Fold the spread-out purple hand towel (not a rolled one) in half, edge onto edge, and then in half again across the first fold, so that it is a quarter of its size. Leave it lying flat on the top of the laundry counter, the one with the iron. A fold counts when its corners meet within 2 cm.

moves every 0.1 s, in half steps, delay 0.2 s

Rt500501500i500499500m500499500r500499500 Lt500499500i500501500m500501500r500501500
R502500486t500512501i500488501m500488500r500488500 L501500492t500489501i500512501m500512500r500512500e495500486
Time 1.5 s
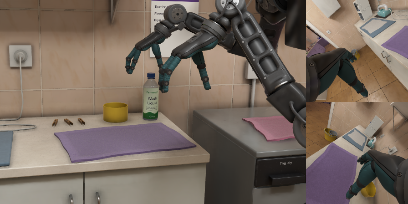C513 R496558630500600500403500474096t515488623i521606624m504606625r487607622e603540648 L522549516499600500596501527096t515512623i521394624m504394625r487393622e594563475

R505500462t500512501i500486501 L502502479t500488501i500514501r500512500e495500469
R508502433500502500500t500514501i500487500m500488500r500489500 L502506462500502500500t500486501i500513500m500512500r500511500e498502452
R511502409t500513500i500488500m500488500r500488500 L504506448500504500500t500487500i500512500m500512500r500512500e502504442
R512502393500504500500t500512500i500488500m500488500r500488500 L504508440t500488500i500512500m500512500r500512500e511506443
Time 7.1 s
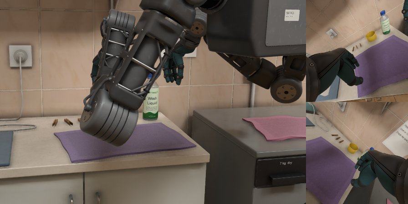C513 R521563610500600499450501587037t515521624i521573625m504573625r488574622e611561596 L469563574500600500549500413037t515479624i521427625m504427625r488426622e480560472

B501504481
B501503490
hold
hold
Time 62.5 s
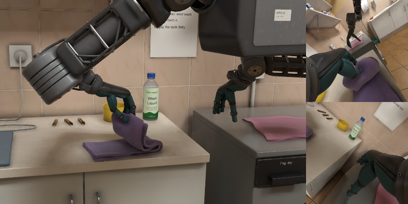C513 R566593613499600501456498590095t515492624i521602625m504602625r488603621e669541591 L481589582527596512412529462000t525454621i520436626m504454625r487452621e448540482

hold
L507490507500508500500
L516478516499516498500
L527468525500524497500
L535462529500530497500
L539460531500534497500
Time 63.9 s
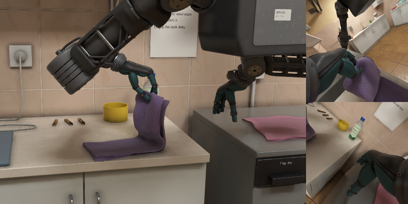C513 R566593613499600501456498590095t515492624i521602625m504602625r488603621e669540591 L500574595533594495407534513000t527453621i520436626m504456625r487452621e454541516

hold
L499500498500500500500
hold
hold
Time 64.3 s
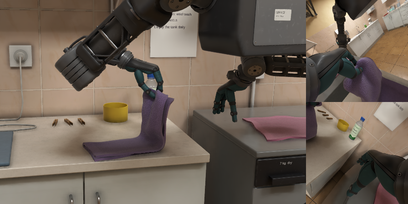C513 R566593613499600501456498590095t515492624i521602625m504602625r488603621e669540591 L504573597534594492408534520000t527453621i520436626m504456624r487452621e457540522

hold
hold
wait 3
L484504492
L464508481500498497500
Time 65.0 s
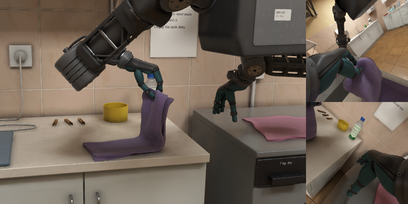C513 R566593613499600501456498590095t515492624i521602625m504602625r488603621e669540591 L504573597534594492408534520000t527453621i520436626m504456624r487452621e456540522

L443516469499498496500
L431526466499498496500
L431536466500496493500
L436540469499494491500
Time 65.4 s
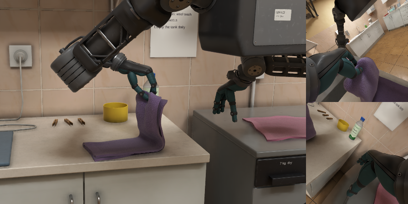C513 R566593613499600501456498590095t515492624i521602625m504602625r488603621e669540591 L497574593535593493409536519000t527453621i520436626m504456624r487452621e454540517

L443546472499494491500
L446548477498494494500e493500483
L452548478497494492500e495500489
L457544481499496491500
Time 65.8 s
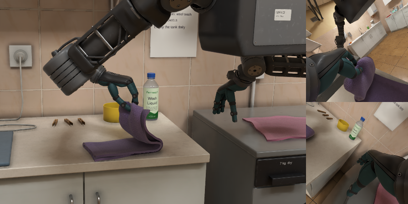C513 R566593613499600501456498590095t515492624i521602625m504602625r488603621e669540591 L483583587541591494410541515000t527453621i520436626m504456624r487452621e452541510

L464544484500496490500
L468544486500496490500
L471544487497496490500
L472542488497496490500
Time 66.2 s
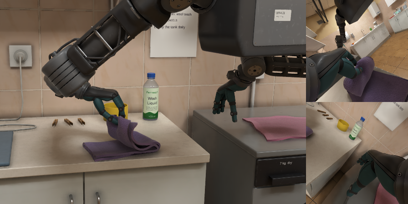C513 R566593613499600501456498590095t515492624i521602625m504602625r488603621e669541591 L474593582547588494413547512000t527453621i520436626m504456625r487452621e452542509

L477536492
L485524493499498496500
L492512496
hold
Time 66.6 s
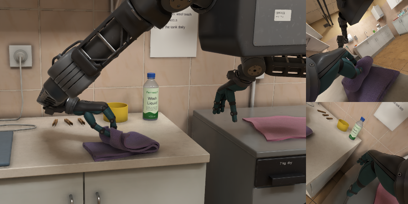C513 R566593613499600501456498590095t515492624i521602625m504602625r488603621e669541591 L469602580553584495416554509000t526453621i520436626m504455625r487452621e454543513

hold
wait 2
L503494505
L507486513
L506480523
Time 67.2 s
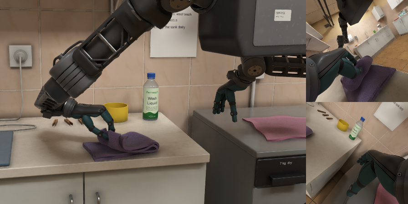C513 R566593613499600501456498590095t515492624i521602625m504602625r488603621e669541591 L468603579554584495417555508000t526453621i520436626m504455625r487452621e455543514

L503482528
L494500522500500497500
L485520510
L487524502500500497500
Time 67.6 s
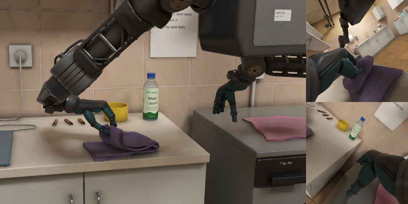C513 R566593613499600501456498590095t515492624i521602625m504602625r488603621e669541591 L468600584555584495417555508000t526453621i520435626m504455625r487452621e456542519

L490516500
L494508499
hold
hold
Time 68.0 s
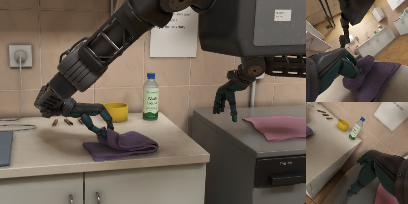C513 R566593613499600501456498590095t515492624i521602625m504602625r488603621e669541591 L466604585556582495418557508000t526453621i520435626m504455625r487452621e458541524

hold
L497500500t491493497
L494500499t490501500i500506498m500495500r500493501
Lt489518503i501496499m500481501r500485501
